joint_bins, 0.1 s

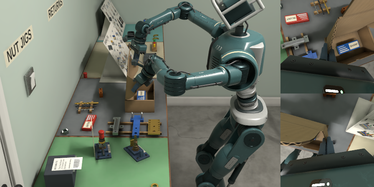R joints 114 35 -116 87 -75 69 13, 558 -178 182, 20 8 -98, 56 -83 5, 2. L joints 94 37 -97 111 61 -65 58, 525 77 147, 54 -19 -82, -40 -92 -4, 2. Torso joints 417. Base. Camera 265 1689 985, 13 -88 -47, -99 -13 -2

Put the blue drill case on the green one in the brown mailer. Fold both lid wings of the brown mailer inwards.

130 130 126 138 121 122 151 7 126 122 127 131 116 117 150 7 128 128 128 128
